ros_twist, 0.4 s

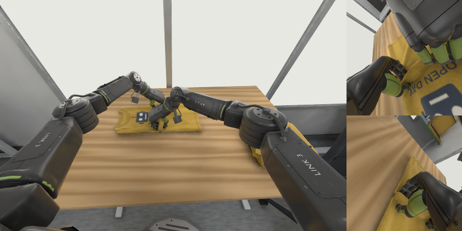R 521 146 18, 11 1 -99, -19 98 -1, 24, tips 15 17 124, 21 58 125, 4 55 126, -12 54 122, -28 57 110. L 652 174 18, 14 2 -99, -19 98 0, 20, tips 15 -33 124, 20 -77 125, 4 -60 126, -12 -54 122, -28 -55 109. Base. Head 8 45. Camera 103 13 533, 70 10 -71, 14 -99 0

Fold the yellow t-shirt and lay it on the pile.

right_twist: {linear: {x: 0.000, y: 0.000, z: 0.000}, angular: {x: 0.00, y: 0.00, z: 0.00}}
right_gripper: {position: 0.017}
right_thumb: {thumb_x: 0.000, thumb_y: 0.000, thumb_z: 0.000}
right_index: {index_x: 0.000, index_y: -0.016, index_z: 0.000}
right_middle: {middle_x: 0.000, middle_y: -0.013, middle_z: -0.002}
right_ring: {ring_x: 0.000, ring_y: -0.012, ring_z: 0.000}
right_little: {little_x: 0.000, little_y: -0.015, little_z: -0.002}
left_twist: {linear: {x: 0.000, y: 0.000, z: 0.000}, angular: {x: 0.00, y: 0.00, z: 0.00}}
left_gripper: {position: 0.014}
left_thumb: {thumb_x: -0.002, thumb_y: -0.007, thumb_z: 0.002}
left_index: {index_x: 0.000, index_y: 0.000, index_z: 0.000}
left_middle: {middle_x: 0.000, middle_y: -0.006, middle_z: 0.000}
left_ring: {ring_x: 0.000, ring_y: 0.012, ring_z: 0.000}
left_little: {little_x: 0.000, little_y: 0.007, little_z: 0.000}
cmd_vel: {linear: {x: 0.000, y: 0.000}, angular: {z: 0.000}}
head: {pan: 0.00, tilt: 0.00}
